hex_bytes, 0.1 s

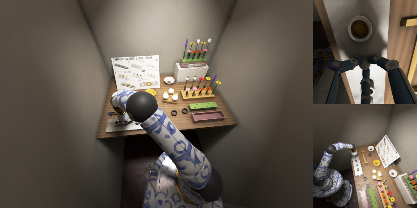R -221 716 381, 0 100 1, 50 -1 87, 18, tips 0 -16 146, 15 5 146, -14 11 146. Base. Camera 754, 0 79 61, 100 0 0

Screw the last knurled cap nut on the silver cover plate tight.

8008017FA800800800F7E8007C081A86E7F98277C0854826800800800
